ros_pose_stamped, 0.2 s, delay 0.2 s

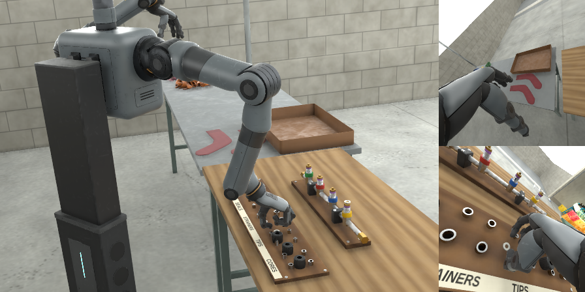R 242 -447 16, 0 -1 -100, 60 -80 1, 15, tips 17 24 108, 26 68 109, 6 44 75, -13 40 67. L 560 230 530, 0 0 -100, -100 0 0, 96, tips 17 13 122, 29 -106 123, 6 -107 125, -18 -107 121. Base. Camera -1036 -1279 841, 73 59 -34, 61 -79 -7
right_pose: {position: {x: 0.2422, y: -0.4469, z: 0.0161}, orientation: {x: 0.948, y: 0.318, z: -0.003, w: 0.004}}
right_gripper: {position: 0.0152}
right_thumb: {thumb_x: 0.0170, thumb_y: 0.0243, thumb_z: 0.1077}
right_index: {index_x: 0.0259, index_y: 0.0684, index_z: 0.1093}
right_middle: {middle_x: 0.0056, middle_y: 0.0436, middle_z: 0.0749}
right_ring: {ring_x: -0.0131, ring_y: 0.0402, ring_z: 0.0665}
left_pose: {position: {x: 0.5604, y: 0.2301, z: 0.5304}, orientation: {x: 0.707, y: -0.707, z: 0.000, w: 0.000}}
left_gripper: {position: 0.0960}
left_thumb: {thumb_x: 0.0170, thumb_y: 0.0127, thumb_z: 0.1220}
left_index: {index_x: 0.0291, index_y: -0.1060, index_z: 0.1235}
left_middle: {middle_x: 0.0056, middle_y: -0.1069, middle_z: 0.1246}
left_ring: {ring_x: -0.0180, ring_y: -0.1070, ring_z: 0.1210}
base: {forward: 0.0000, left: 0.0000, turn_left: 0.000}

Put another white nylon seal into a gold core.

right_pose: {position: {x: 0.2416, y: -0.4469, z: -0.0011}, orientation: {x: 0.948, y: 0.318, z: -0.004, w: 0.004}}
right_gripper: {position: 0.0069}
right_thumb: {thumb_x: 0.0170, thumb_y: 0.0293, thumb_z: 0.1077}
right_index: {index_x: 0.0257, index_y: 0.0611, index_z: 0.1093}
right_middle: {middle_x: 0.0056, middle_y: 0.0436, middle_z: 0.0750}
right_ring: {ring_x: -0.0131, ring_y: 0.0402, ring_z: 0.0666}
base: {forward: -0.0001, left: 0.0000, turn_left: 0.000}
